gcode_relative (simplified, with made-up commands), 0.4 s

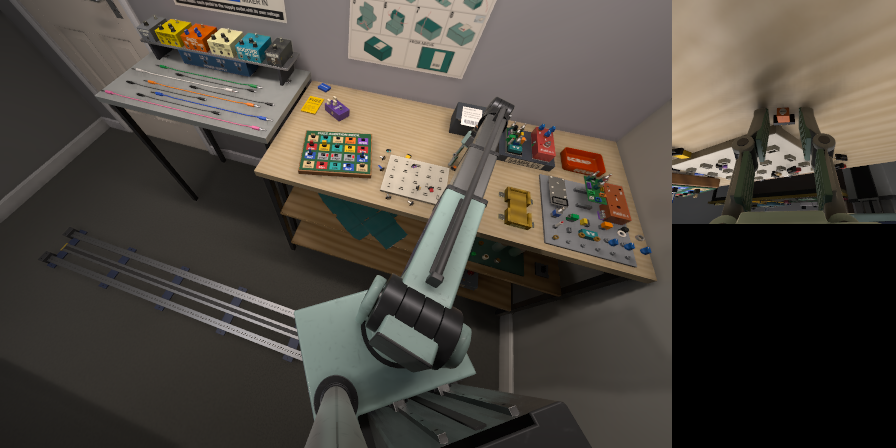R 566 -511 19, -17 39 -91, -91 -41 0, 29. Base. Camera 18 152 790, 47 -13 -87, -27 -96 0

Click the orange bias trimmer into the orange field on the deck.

G91 G1 X0.0 Y0.0 Z0.0 A0.0 B0.0 C0.0 S0.0
